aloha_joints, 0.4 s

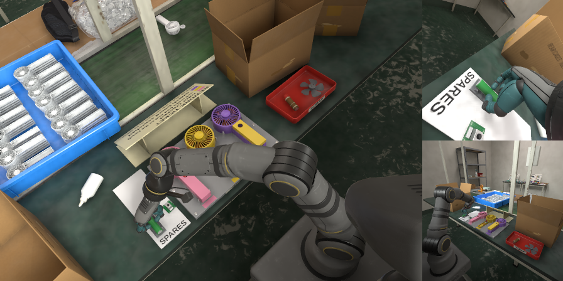R joints -28 24 -1 95 44 50 -88, 424 305 17, 0 0 -100, 0 100 0, 7, tips 15 25 91, 15 51 92, 5 37 57. Torso joints 334. Base. Camera -3 350 922, 47 -31 -83, -66 -74 -10
[-0.494, 0.424, -0.010, 1.665, 0.771, 0.876, -1.544, 0.08, 0.015, 0.025, 0.091, 0.015, 0.051, 0.092, 0.005, 0.037, 0.057, 0.334, 0.000, 0.000, 0.000]

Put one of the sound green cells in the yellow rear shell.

[-0.498, 0.414, -0.014, 1.652, 0.759, 0.893, -1.523, 0.00, 0.016, 0.038, 0.085, 0.017, 0.039, 0.086, 0.005, 0.037, 0.053, 0.334, 0.000, 0.000, 0.000]
